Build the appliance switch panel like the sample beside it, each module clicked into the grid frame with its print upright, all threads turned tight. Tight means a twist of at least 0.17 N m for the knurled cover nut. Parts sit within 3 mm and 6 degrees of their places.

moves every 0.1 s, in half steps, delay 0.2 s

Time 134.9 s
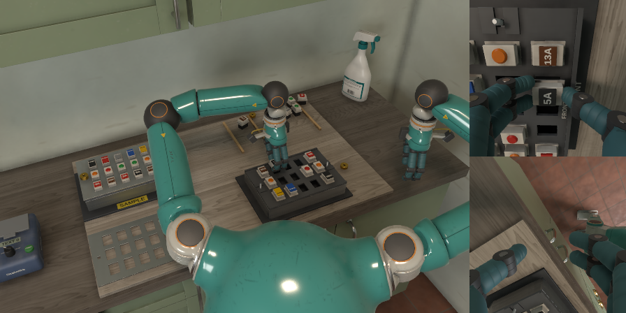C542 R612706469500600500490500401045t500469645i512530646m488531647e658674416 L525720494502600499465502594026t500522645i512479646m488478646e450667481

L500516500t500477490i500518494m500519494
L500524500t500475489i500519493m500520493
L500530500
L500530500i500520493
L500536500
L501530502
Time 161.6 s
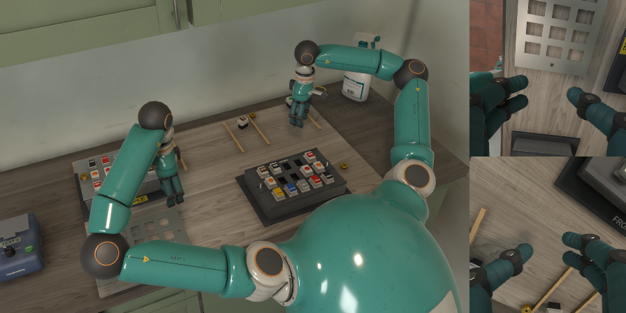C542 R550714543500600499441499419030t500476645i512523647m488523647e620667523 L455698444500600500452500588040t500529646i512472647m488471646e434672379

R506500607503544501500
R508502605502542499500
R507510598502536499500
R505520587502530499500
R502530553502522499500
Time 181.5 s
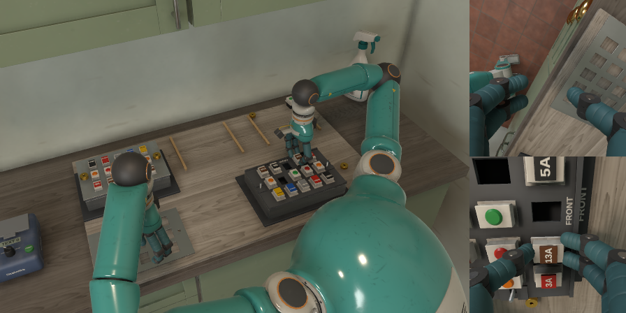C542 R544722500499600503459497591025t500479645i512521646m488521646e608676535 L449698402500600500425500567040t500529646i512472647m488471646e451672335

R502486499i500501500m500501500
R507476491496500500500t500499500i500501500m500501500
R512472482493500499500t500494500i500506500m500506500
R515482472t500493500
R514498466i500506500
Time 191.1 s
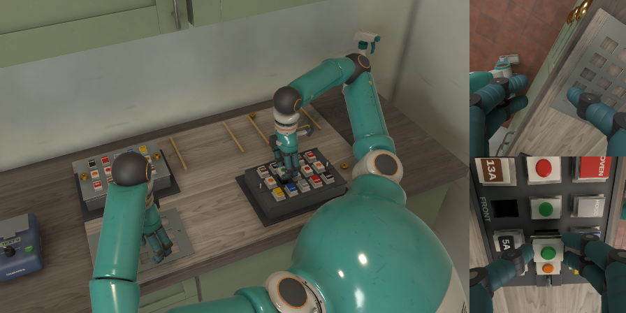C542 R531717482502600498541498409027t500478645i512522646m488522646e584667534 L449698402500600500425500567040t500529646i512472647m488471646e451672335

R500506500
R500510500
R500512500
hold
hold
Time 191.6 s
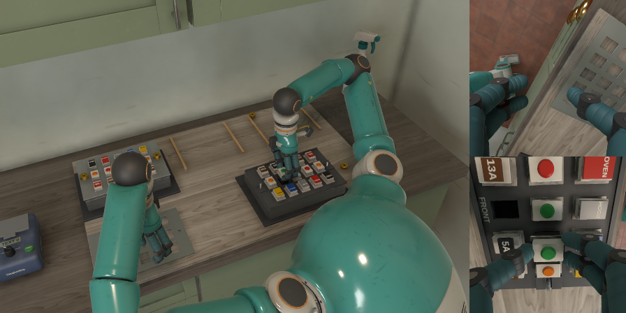C542 R531719482502600498542498409027t500478645i512522646m488522646e584668534 L449698402500600500425500567040t500529646i512472647m488471646e451672335

hold
R500508500t500518493i500485495m500485495
R500516500t500523490i500480493m500481493
R500518500t500524490m500480493
R500518500t500518493i500485495m500485495
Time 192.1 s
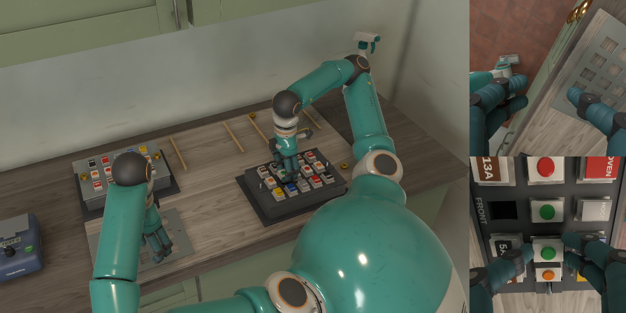C542 R531721482502600498542498409026t500478645i512522646m488522646e584668535 L449698402500600500425500567040t500529646i512472647m488471646e451672335

Rt500506499i500495499m500495499
R500500500t500499500i500501500m500501500
R500492500t500498500i500502500m500502500
R500484500t500500499i500500499m500500499
R495474509501500502500t500499500i500501500m500501500
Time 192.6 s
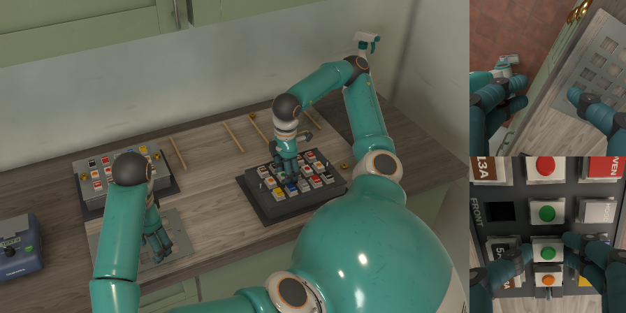C542 R531722482502600498542498409029t500477645i512523647m488523646e584669535 L449698402500600500425500567040t500529646i512472647m488471646e451672335

R490472519503500503500t500494500i500506500m500506500
R486484529503500503500t500493501
R484498535t500494500i500506500
R490510523t500496500m500503500
R499518507t500498500
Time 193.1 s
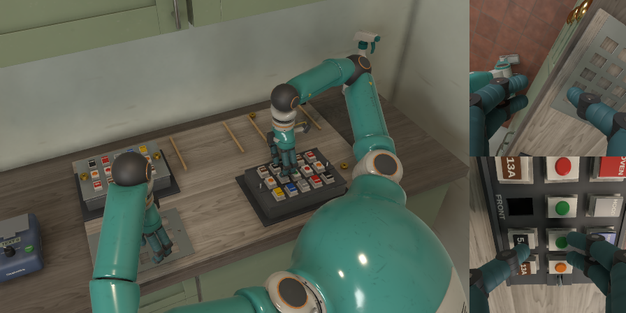C542 R529717487500600500542500409040t500471645i512528646m488528646e585669535 L449698402500600500425500567040t500529646i512472647m488471646e451672335

R502526495
R503534492i500501501m500502501
R502532495i500503502m500504502e498502501
Rm500506503
R501510502t500500501i500505503m500507503
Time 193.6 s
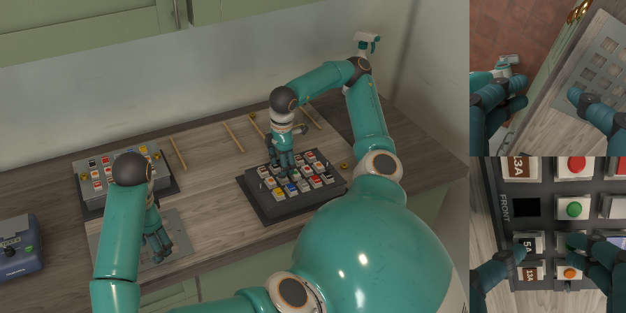C542 R528720488499600500542500409041t500469645i512527645m488526645e586671536 L449698402500600500425500567040t500529646i512472647m488471646e451672335

R499494507i500506503m500508503
R502480514502502499500i500507503m500509503
R507468523502506499500i500501501m500502501
R516474550500516500500t500504499i500494499m500494499
R522486577500528500500t500502500i500496499m500495499
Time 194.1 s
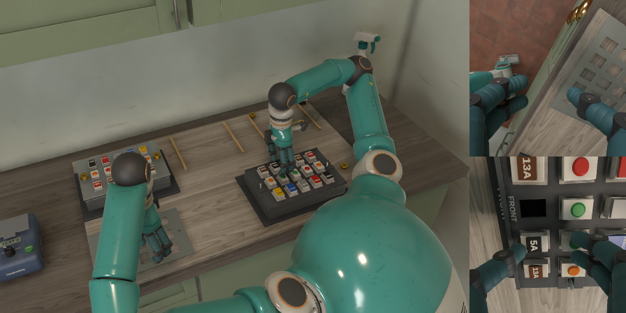C542 R529716491500600500540500408048t500468646i512533648m488534648e588669535 L448698402500600500425500567040t500529646i512472647m488471646e451672335

R527496595500538500500t500507499i500493498m500493498
R529500600500544500500t500500501i500500499m500500499
R529500600500548500500t500499500i500501500
R529500600502550499500
R528502601502552499500
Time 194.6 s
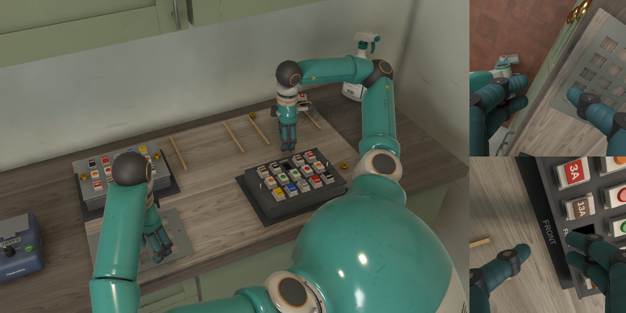C542 R535714515500600499505499400039t500472646i512527646m488528646e605675535 L449698402500600500425500567040t500529646i512472647m488471646e451672335

R528500603502554499500
R530500602502556499500
R529500600500556500500
R528500601500556500500
R528502601502558499500
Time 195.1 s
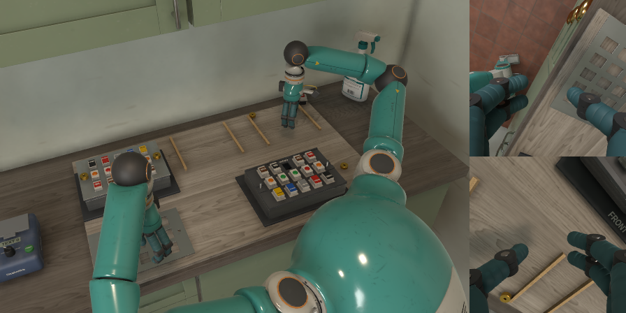C542 R543714543500600499455499411041t500471645i512528647m488529646e614678534 L449698402500600500425500567040t500529646i512472647m488471646e451672335

R529502598502556499500
R529500598502554499500e490496502
R527500599502554499500
R527500599502552499500
R528502601502548499500
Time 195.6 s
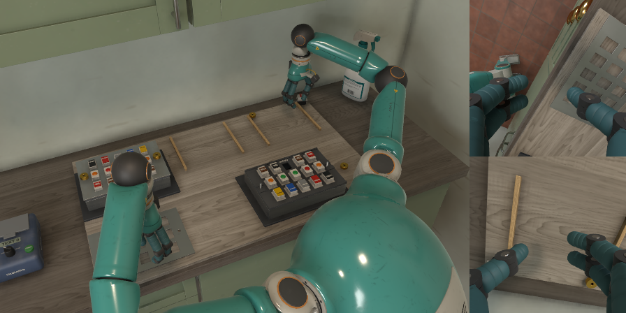C542 R551714571500600499416500446041t500471645i512528647m488529646e612678535 L449698402500600500425500567040t500529646i512472647m488471646e451672335

R527502599503546501500
R523510590502540499500
R517520575502532499500
R510528548502522499500
R504532520503514501500
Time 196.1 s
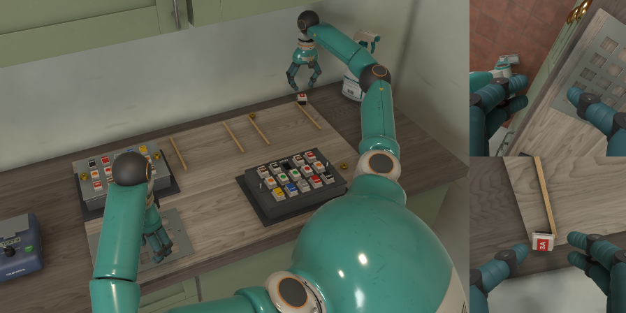C542 R558717596500600499401500484041t500471645i512528647m488529646e599679538 L449698402500600500425500567040t500529646i512472647m488471646e451672335

R500522504503508501500
hold
hold
hold
R499502498500464500500t500505500i500495500m500496501
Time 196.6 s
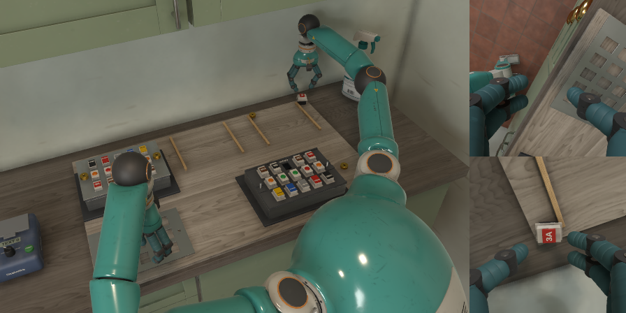C542 R558721599500600500400500491041t500471645i512528647m488529646e599681539 L449698402500600500425500567040t500529646i512472647m488471646e451672335

R499504498500430500500
R499504498500418500500m500496500
R497504499500416500500
R500504500500416500500t500506499i500495499m500495499e501496497
R500504500500416500500t500500501i500499500m500499500
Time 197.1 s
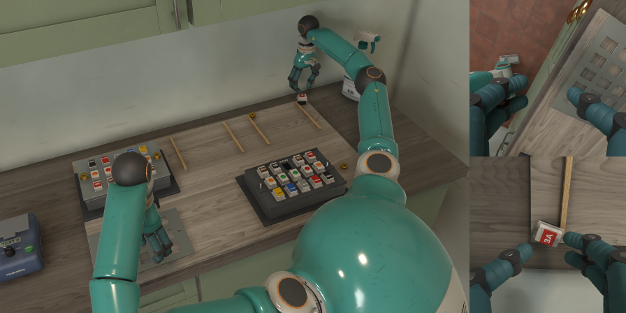C542 R558722598500600500421500439032t500475645i512524647m488525647e599682539 L449698402500600500425500567040t500529646i512472647m488471646e451672335

R499504498500416500500t500499500
R499504498500416500500i500502500
R500504500500418500500
R500504500500418500500
R500504500500418500500
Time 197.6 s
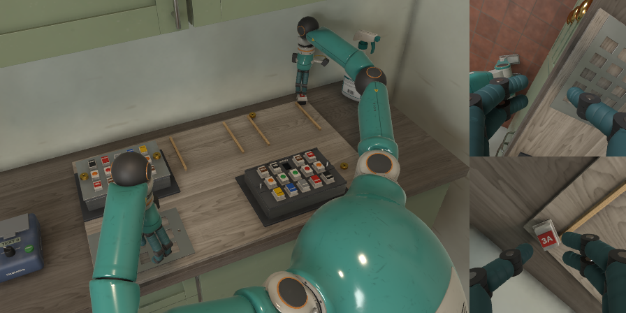C542 R558723598500600500488500401031t500475645i512523646m488524646e600682539 L449698402500600500425500567040t500529646i512472647m488471646e451672335

R500504500500416500500
R500504500500416500500
R500504500501416502500
R499502498501416502500
R500502500500418500500e501496497
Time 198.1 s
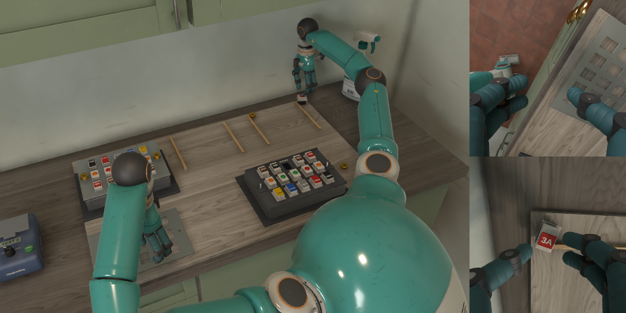C542 R558724598500600500562500421031t500475645i512523646m488524646e600683539 L449698402500600500425500567040t500529646i512472647m488471646e451672335

R500504500500418500500
R500504500500416500500
R500504500500416500500
R500504500500416500500
R500504500500416500500
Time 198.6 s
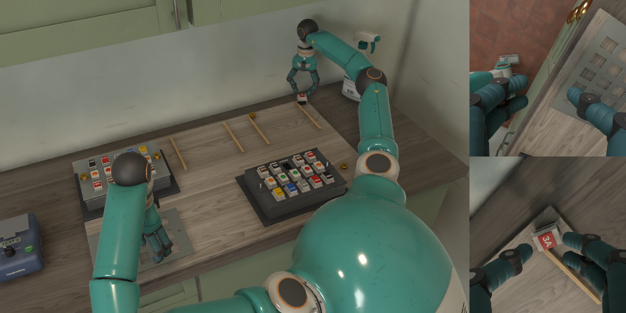C542 R558725598500600500599500488031t500475645i512523646m488524646e600683539 L449698402500600500425500567040t500529646i512472647m488471646e451672335

R500504500501416502500
R500504500501418502500
R500504500500418500500
R500504500500416500500
R500504500500416500500
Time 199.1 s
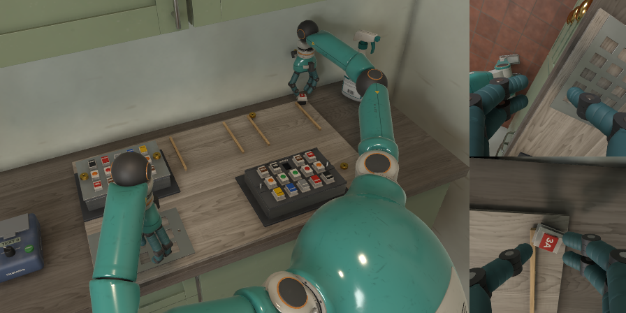C542 R558726598500600500579500562031t500475645i512523646m488524646e601684539 L449698402500600500425500567040t500529646i512472647m488471646e451672335

R500504500500416500500e501492497
R500504500500416500500
R500504500500420500500
R500508500500428500500
R500516500500456500500
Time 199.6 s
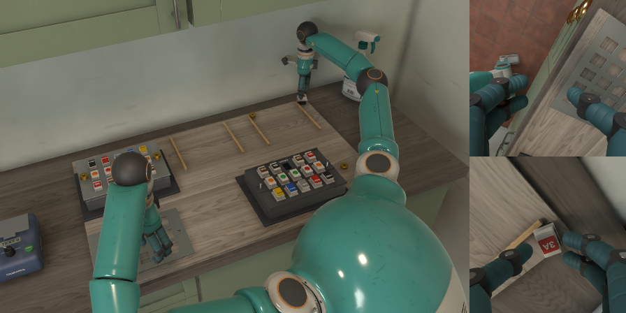C542 R558727598500600500519500598031t500475645i512523646m488524646e601683539 L449698402500600500425500567040t500529646i512472647m488471646e451672335

R500520500t500504500i500496500m500496500
R500514500t500511500i500489500m500489500
Rt500503499i500498499m500498499
Rt500501500i500498500m500498500
R500500500t500503499i500498499m500498499
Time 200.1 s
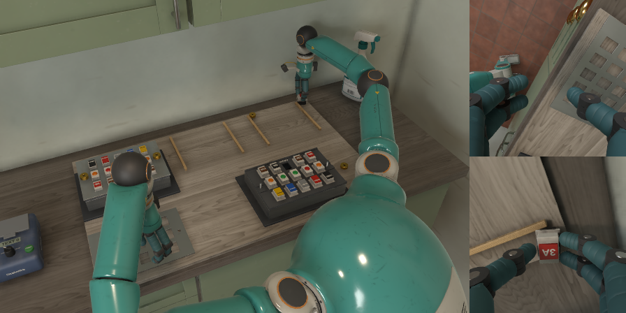C542 R558731598500600500493500600020t500481645i512518647m488518647e602684539 L449698402500600500425500567040t500529646i512472647m488471646e451672335

Rt500509498i500493499m500493499
Rt500513496i500490497m500490497
Ri500490497m500490497
Rt500512496m500490497
Ri500490497
R500496500
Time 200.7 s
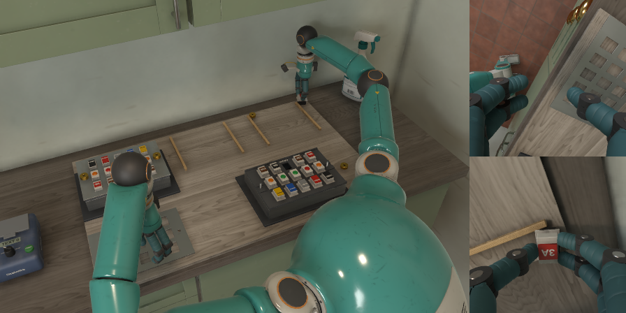C542 R558731598500600500493500600017t500483645i512517646m488517646e602684539 L449698402500600500425500567040t500529646i512472647m488471646e451672335

R500480500
R500456500
R499430496500504500500
R497416488500510500500
R491426461500518500500
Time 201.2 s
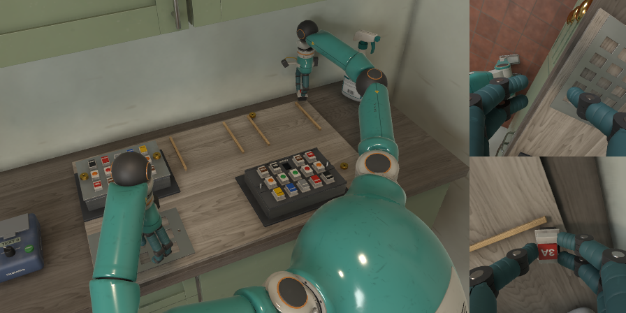C542 R558722598500600500494500600017t500483645i512517646m488517646e599682539 L449698402500600500425500567040t500529646i512472647m488471646e451672335

R482446429500526500500
R481472411499532498500
R479490399499534498500
R475500396500536500500
R475502394498538501500
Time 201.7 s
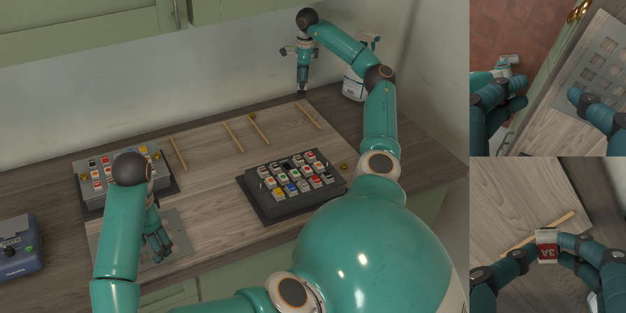C542 R554709579501600501519499598017t500483645i512517646m488517646e608679536 L449698402500600500425500567040t500529646i512472647m488471646e451672335

R476502393497540499500
R475500394497540499500
R474500392498542501500
R474500392498542501500
R475500394498540501500e493488499
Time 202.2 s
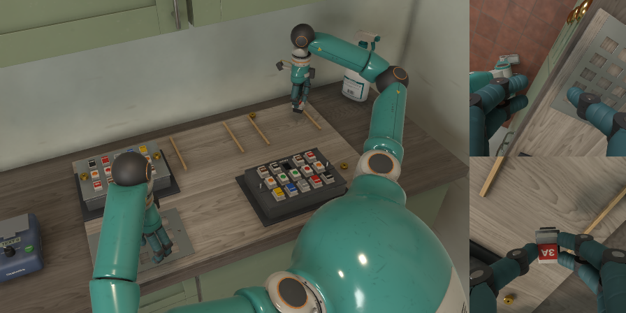C542 R547709550501600501553498585017t500483645i512517646m488517646e614678534 L449698402500600500425500567040t500529646i512472647m488471646e451672335

R475502394498540501500e485484500
R474500392497538499500
R475500394497536499500
R474500392500536500500
R475502394500534500500
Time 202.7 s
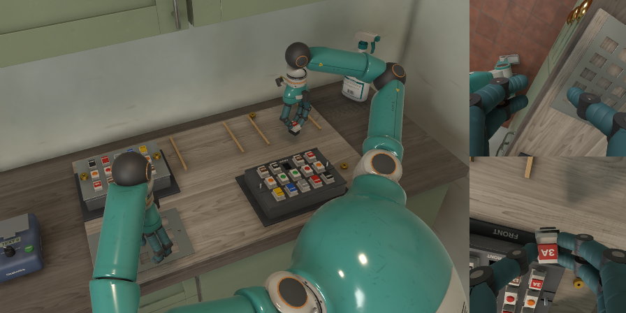C542 R541709521502600501580498560017t500483645i512517646m488517646e609675535 L449698402500600500425500567040t500529646i512472647m488471646e451672335

R476510404498528501500e451478500
R480520418497524499500e454480499
R488530449497516499500
R494534479
R499522496
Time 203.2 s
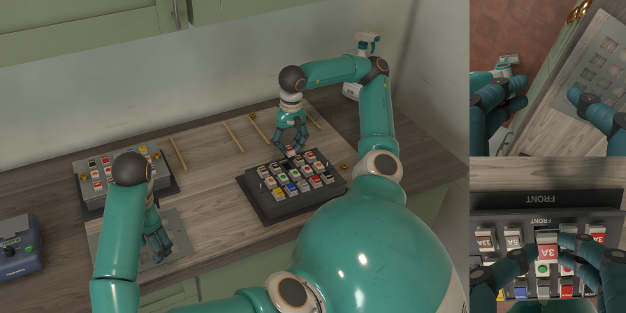C542 R536713498503600501592497540017t500483645i512517646m488517646e598670535 L449698402500600500425500567040t500529646i512472647m488471646e451672335

R500508500
hold
hold
R498502501501498502500
R496506501
R498506501503498501500
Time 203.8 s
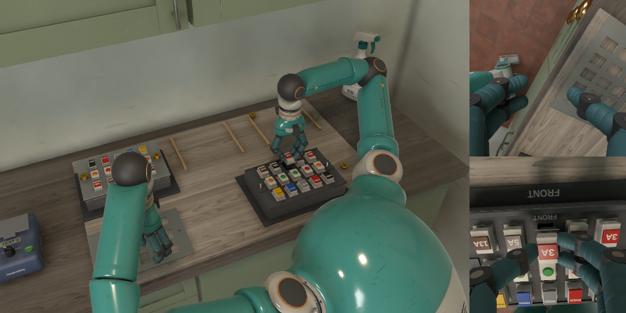C542 R536717497503600500592498539017t500483645i512517646m488517646e597671535 L449698402500600500425500567040t500529646i512472647m488471646e451672335

R498508501
R500510500500500500500
R500510500
R500506500
hold
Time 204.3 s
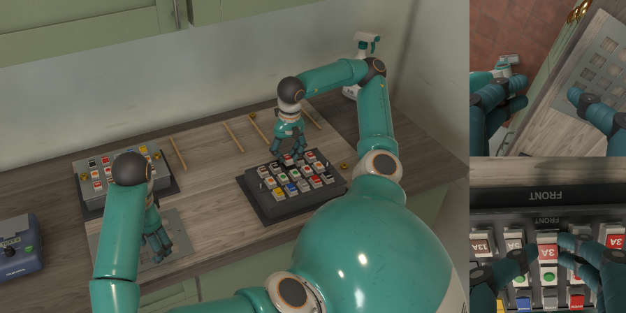C542 R535719497502600501592498540017t500483645i512517646m488517646e597672536 L449698402500600500425500567040t500529646i512472647m488471646e451672335

hold
R503508501t500518491i500485494m500485494
R503518501t500523488i500481492m500481492
R503522501t500523488
R500522500t500518492i500485494m500485494
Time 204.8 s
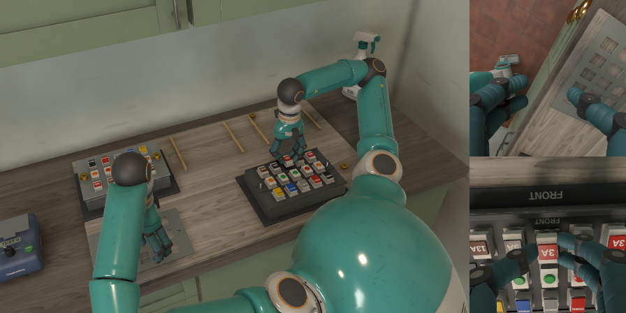C542 R535720497501600501592498540016t500483645i512517646m488517646e597672536 L449698402500600500425500567040t500529646i512472647m488471646e451672335

R500510500t500506498i500495498m500495498
R500504500t500498500i500501500m500501500
R500496500t500497500i500502500m500502500
R500486500t500499500i500501500m500501500
R490476496499500503500t500499500i500502500m500502500
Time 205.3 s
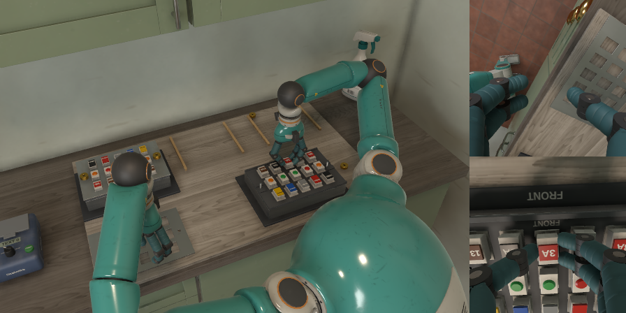C542 R535722497502600501592498540018t500483644i512518646m488518646e597673536 L449698402500600500425500567040t500529646i512472647m488471646e451672335

R479474491t500494500i500507500m500507500
R469486487499500503500t500488501i500511500m500511500
R464498484e462488496
R477508490i500506500
R495518498
